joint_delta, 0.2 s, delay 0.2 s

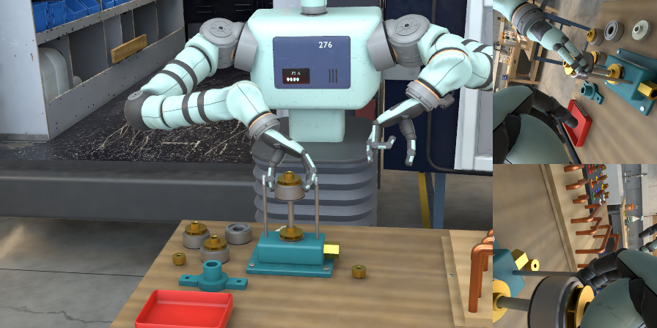R joints 61 39 -53 107 73 -66 -7, 501 -3 166, 54 2 -84, 1 100 3, 53, tips 13 6 104, 17 72 105, 4 71 105. L joints 59 62 -38 97 121 -77 -41, 532 190 238, 42 -4 -91, 8 100 0, 37, tips 13 -5 105, 13 -73 105, 5 -37 62. Torso joints 301. Base. Camera 1831 192 673, -93 -20 -32, -19 98 -4

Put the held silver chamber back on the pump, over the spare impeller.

R495492497493492498497485t500521498i500487499m500495499 L500500500497502499498501t500501500i500499500m500500499 B500500500
